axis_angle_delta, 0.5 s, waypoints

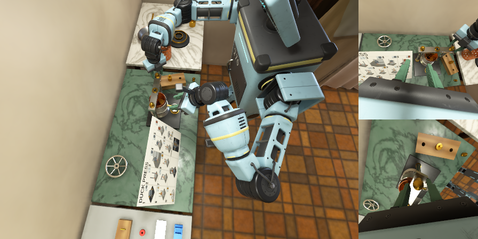R 507 -68 1042, 0 0 -100, -87 -49 0, 42. L 422 202 1198, 60 -28 -75, -42 -91 0, 42. Base. Camera 427 522 1801, -3 -37 -93, -100 8 0

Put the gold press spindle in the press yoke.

right position: -2.4 -4.8 1.0; rotation: 0.02 0.02 -1.00 0.5; gripper: 4.7
left position: -0.1 0.0 0.0
base: 0.0 0.1 0.0
